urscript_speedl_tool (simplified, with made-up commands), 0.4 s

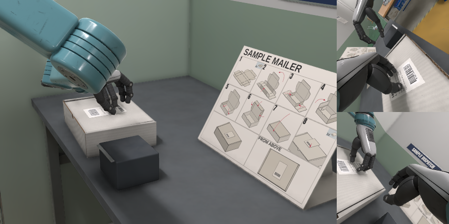R -129 383 1065, 29 89 34, 57 -45 69, 32, tips 15 23 125, 21 70 125, 4 70 126. L -184 440 1221, 18 98 12, -56 0 83, 33, tips 16 -23 125, 21 -72 126, 4 -70 125. Base. Camera 533, 0 36 93, 100 0 0

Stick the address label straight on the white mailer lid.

right: speedl(in_tool([-0.149, 0.012, -0.030, 0.25, 0.07, -0.14]), a=5)
right: rq_move(172)
right: set_thumb([0.000, 0.000, 0.000])
right: set_index([0.000, 0.000, 0.000])
right: set_middle([0.000, 0.000, 0.000])
left: speedl(in_tool([0.013, 0.002, 0.023, 0.00, 0.00, 0.00]), a=5)
left: rq_move(170)
left: set_thumb([0.000, 0.000, 0.000])
left: set_index([0.000, 0.000, 0.000])
left: set_middle([0.000, 0.000, 0.000])
set_base([0.000, 0.000, 0.000])
